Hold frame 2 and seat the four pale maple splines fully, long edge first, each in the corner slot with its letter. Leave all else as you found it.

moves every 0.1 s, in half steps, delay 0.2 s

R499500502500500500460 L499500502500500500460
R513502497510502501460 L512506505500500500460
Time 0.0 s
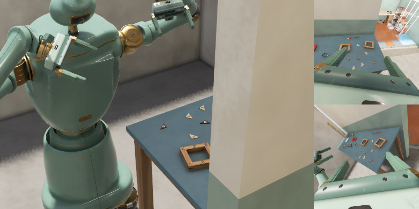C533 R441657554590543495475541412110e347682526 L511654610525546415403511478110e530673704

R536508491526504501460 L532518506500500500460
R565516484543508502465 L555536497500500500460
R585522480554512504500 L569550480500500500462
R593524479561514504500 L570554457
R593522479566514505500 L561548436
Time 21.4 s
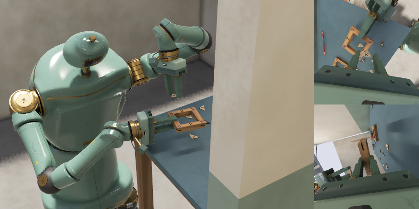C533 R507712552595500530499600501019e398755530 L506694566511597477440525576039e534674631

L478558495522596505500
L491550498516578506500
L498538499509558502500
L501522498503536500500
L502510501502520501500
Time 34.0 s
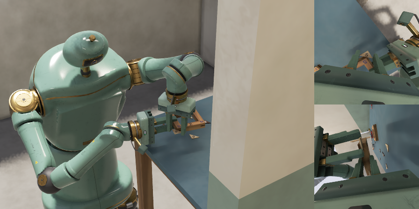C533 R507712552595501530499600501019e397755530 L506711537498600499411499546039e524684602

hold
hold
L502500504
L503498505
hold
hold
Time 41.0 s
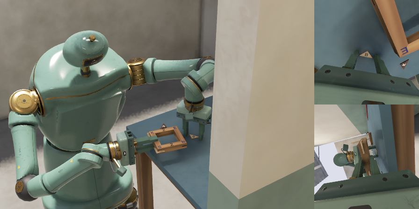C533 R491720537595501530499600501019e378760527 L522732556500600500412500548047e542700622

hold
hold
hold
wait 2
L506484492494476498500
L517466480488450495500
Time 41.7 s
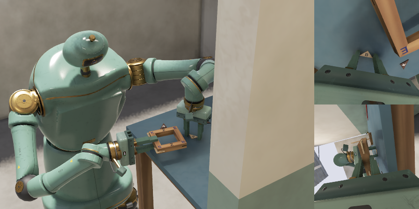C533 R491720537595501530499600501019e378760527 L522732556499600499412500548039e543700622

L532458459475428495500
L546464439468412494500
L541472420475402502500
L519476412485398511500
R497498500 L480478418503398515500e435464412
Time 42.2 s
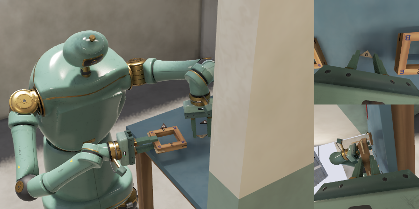C533 R491720537595501530499600501019e378760527 L530724546506598484401505490039e541700620

L449480434517404517500e412444406
L441482456518422515500e418454424
L448490475515440510500
L465496492509462505500
L480498499503480503500
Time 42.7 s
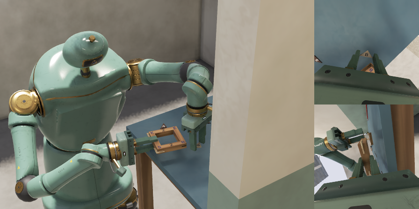C533 R491720536595500530499600501019e378760527 L522720528501600497441498419039e524691599

L492498504
hold
hold
hold
hold
L489498507
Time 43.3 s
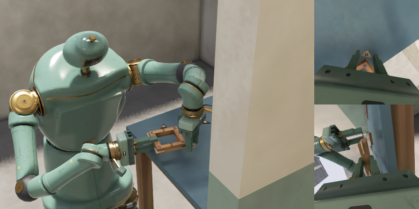C533 R491720536595501530499600501019e378760527 L518720528499600500452500412039e520690595

L481498510498498499500
L484498510
L491498505499500502500
hold
L494500501
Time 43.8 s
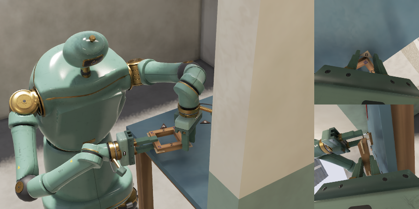C533 R491720537595501530499600501019e378760527 L516720529500600499453499412039e522691597

L494500501
L494502501
L494502501
L496502499
L497502500
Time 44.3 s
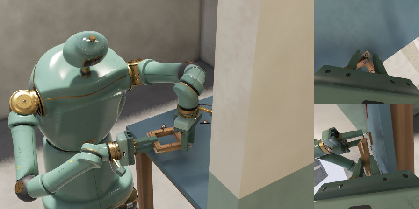C533 R491721537595501530499600501019e378760526 L515720529499600499453499412039e522691597

hold
R499496502500500497500 L499502502
L500502503
L499500504
L496496505
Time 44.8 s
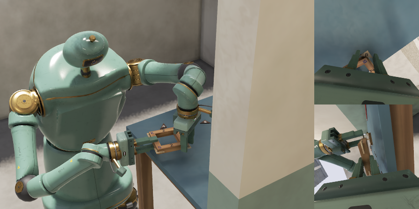C533 R491721536595501530498600501019e378760526 L514721529499600499453499412039e522691596

L496496505
hold
hold
hold
L493498505500500500506
L489498507
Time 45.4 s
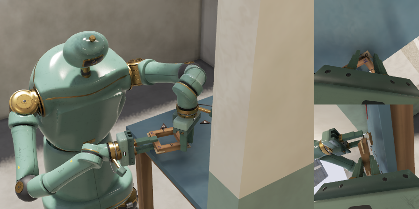C533 R491721536595501530499600501019e378760527 L514720529499600499453499412039e522691597

L486498507
L491498505
L495498503
L495498503
hold
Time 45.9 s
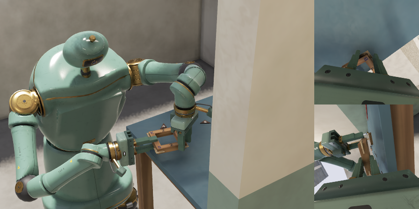C533 R491720536595501530499600501019e378760527 L513720530499600499453499412039e523691597

hold
hold
L496498502500500500510
L496498502500500500504
hold
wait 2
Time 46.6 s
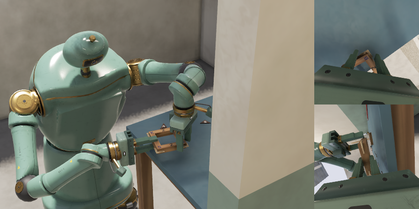C533 R491720536595500530500600501019e378760527 L512720530500600499453499412045e523691597

hold
L503490500
L508480496
L512464495
L517452498498506499504
L521452525489534491500
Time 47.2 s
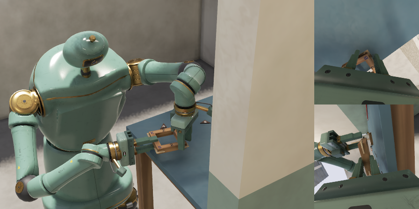C533 R491720536595500530499600501019e378760527 L513718530499600499453499412043e522690597

L520462554480564483500
L516474568475572479500
R500498503 L508482569474570475500
L502490572476568469500
L503494578480570465500
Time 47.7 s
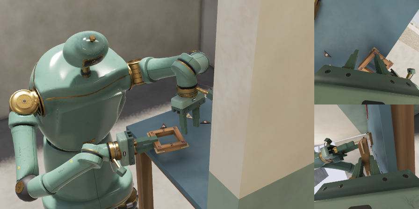C533 R491720537595500530499600501019e378760527 L518708538507599485423496436047e530685610

L502504588491578461500
L504514595504586461500
L503526596522590471500
L504534592536588478500
L503538581542580488500
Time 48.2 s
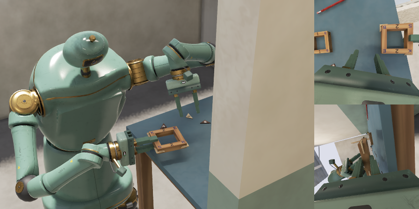C533 R491720537595500530499600501019e378760527 L519709560520590462402521500047e544690636

L503538571544572498500
L503538562543566505500
L502536557539564506500
L501536548530556507500
L500532537522548508500
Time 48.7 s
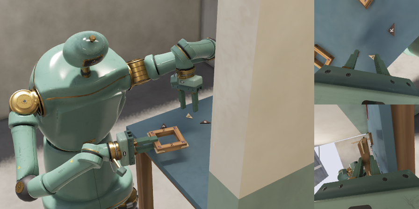C533 R491720537595500530499600501019e378760527 L521719580508598484432517571047e546692649

L499524523512532505500
L499514510506518502500
L499506504
L499500502500502500500
hold
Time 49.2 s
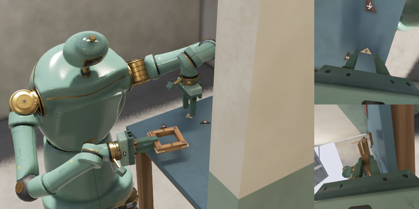C533 R491720537595500530499600501019e378760527 L521726588500600500463500593047e546694652

hold
hold
L500514500
L500526500498498499500
L499526502
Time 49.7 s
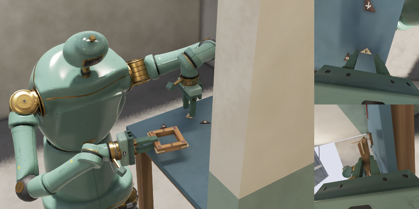C533 R491720537595500530499600501019e378760527 L521726588500600500464500593047e546694652

L499518502
L499510502
L499504502
L499504502
L499504502500500500481
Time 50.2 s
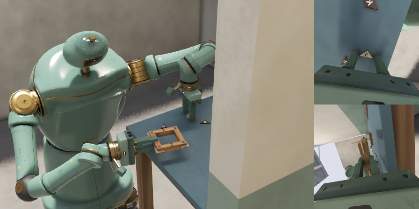C533 R491720537595500530499600501019e378760527 L521732588501600500463501593047e547697653

hold
hold
hold
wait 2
L500496500499476502500
L497488497496450499500
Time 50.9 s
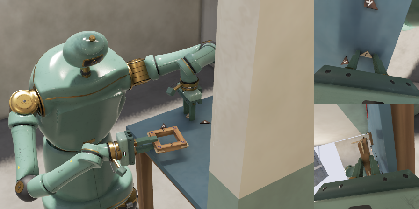C533 R491720537595500530499600501019e378760527 L521732588501600499463501593039e547697653

L495478491490426497500
L493474484485410496500
L490476478483402499500
L489480475479402500500
L489482473476400504500
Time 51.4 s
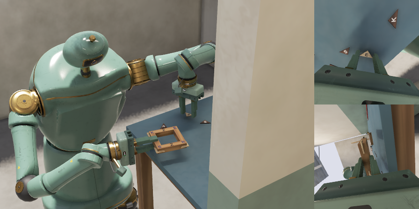C533 R491720537595500530499600501019e378760527 L520728585504600493417508555039e547697651

L488484471475400508500
L488486471480402512500
L488488471482402516500
L488490471483402517500
L489490470487402518500
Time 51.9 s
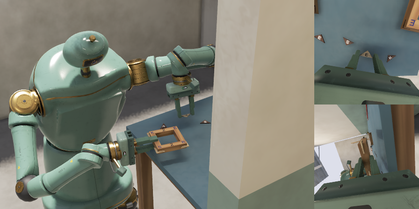C533 R491720537595500530499600501019e378760527 L517723578510597480407502465039e547698646

L487490468492402522500
L486490470496402523500
L488492471501402524500
L487492468504400524500e488494456
L487494468508400522500e482484453
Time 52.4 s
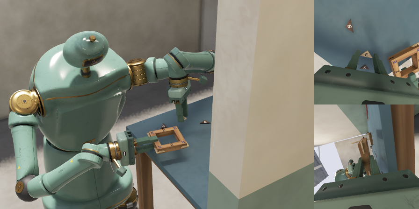C533 R491720537595500530499600501019e378760527 L514721569509598482473485405039e546699634

L486492470510400519500e481478461
L488494471513398516500e480476465
L488494471511404512500e480484462
L488496477509422508500e483488470
L490498484505442504500e490496481
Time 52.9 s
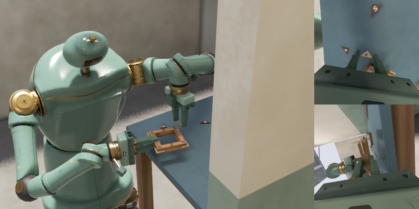C533 R491720537595500530499600501019e378760527 L511720561500600497563497423039e541695622

L495498491502464501500e495502488
L498500496502480501500e498504493
hold
L499498502
hold
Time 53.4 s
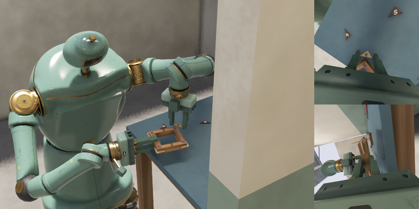C533 R491720537595500530499600501019e378760527 L509720557497600500588503453039e538694617

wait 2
L494496495498500499500
L489494491
L489496491
L495498493
L500500497
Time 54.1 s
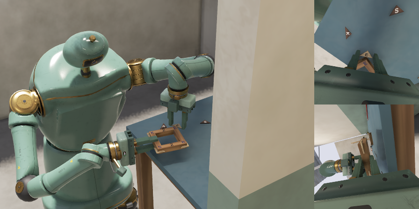C533 R491720537595500530499600501019e378760527 L508719556498600500588502453039e538693616

L501502498
hold
L501502498
hold
L500502500
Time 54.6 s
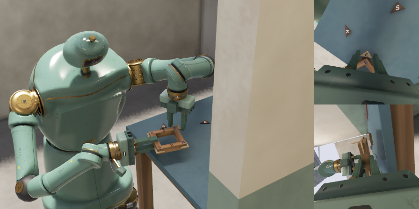C533 R491721536596500530499600501019e378760527 L508719555498600500588502453039e537693615

L500502500
L498502499
L497502500
hold
L497498500
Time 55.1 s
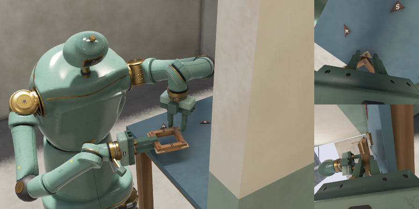C533 R491721537595501530499600501019e378760526 L508720554498600500588502453039e537694615

L496496499
hold
hold
hold
L497498495500500500506
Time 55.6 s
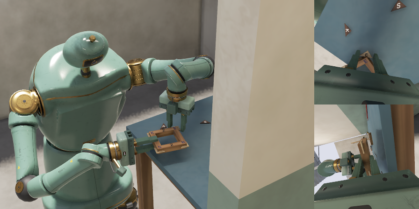C533 R491720537595500530499600501019e378760527 L507720554498600500588502453039e537694614

L495498491
L494498492
L495498493
hold
L497498497
hold
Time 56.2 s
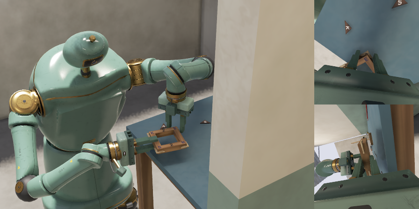C533 R491720536595500530499600501019e378760527 L506720552498600500588502453039e536693612

hold
hold
L497498500498500499510
L497498500498500499504
hold
hold
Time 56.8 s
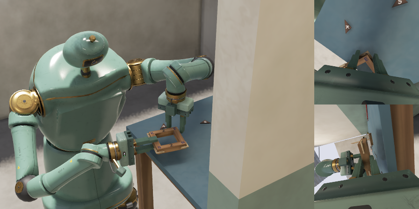C533 R491720536596500530499600501019e378760527 L506720552498600500588502453039e535693612

hold
hold
L502492507
L504482511
L506464515
L508452515497506500489
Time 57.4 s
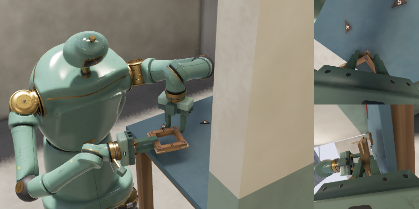C533 R491720537595500530499600501019e378761527 L506719552498600500588501453043e535693612

L511458509490540497500
L508474499484576492500
L506488487480592486500
L502494478480594481500
L501498477480592478500
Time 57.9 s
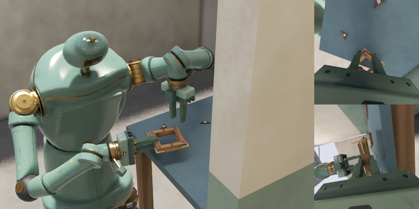C533 R491720537595500530499600501019e378760527 L509710554501600491564492424032e536687617

L499498476482592475500
L499500476483592470500
L499502476484590466500
L499504476485588462500
L498504477486586457500
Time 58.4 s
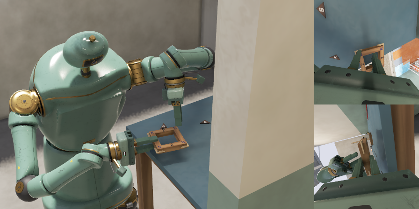C533 R491720537595500530499600501019e378760527 L509710547507596472489473404032e537687621

L500508479486586454500
L500510482489582454500
L499512489492564460500
L498510493493546468500
L498506499495528481500
